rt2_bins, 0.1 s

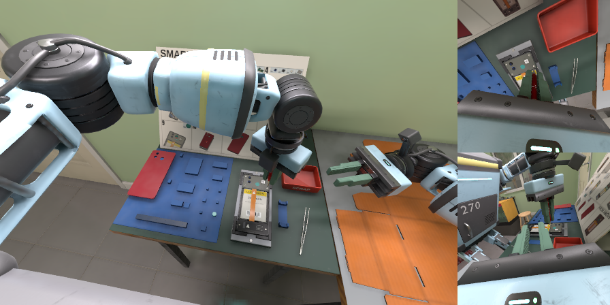R 477 -192 113, -32 95 0, 95 32 0, 20. L 479 -52 74, 0 0 -100, -59 -81 0, 10. Base. Head 9 49. Camera 222 12 444, 65 10 -75, 15 -99 0

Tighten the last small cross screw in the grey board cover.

0 128 128 128 128 128 128 209 128 128 128 129 128 173 255 128 128 128 128 128
